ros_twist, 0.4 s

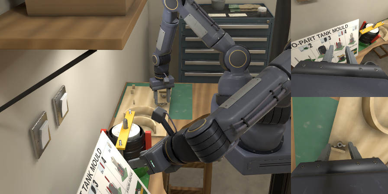R 343 -400 842, 0 0 -100, 97 25 0, 51. L 469 445 1128, 61 -55 -57, -67 -74 0, 34. Base. Camera 470 1160 1662, -3 -89 -45, -100 5 -3

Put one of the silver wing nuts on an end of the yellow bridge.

right_twist: {linear: {x: 0.000, y: 0.001, z: -0.017}, angular: {x: 0.00, y: 0.00, z: 0.00}}
right_gripper: {position: 0.011}
left_twist: {linear: {x: 0.000, y: 0.000, z: 0.000}, angular: {x: 0.00, y: 0.00, z: 0.00}}
left_gripper: {position: 0.034}
cmd_vel: {linear: {x: 0.000, y: 0.000}, angular: {z: 0.000}}
